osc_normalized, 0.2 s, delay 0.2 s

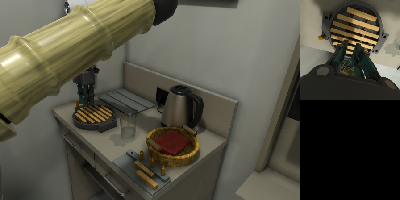R 555 288 107, 0 0 -100, 8 -100 0, 22. Base. Camera 203 -564 528, 59 69 -42, 77 -63 5

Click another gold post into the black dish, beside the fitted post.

[0.019, -0.344, 0.058, 0.000, 0.000, 0.000, 0.62, 0.000, 0.000, 0.000]
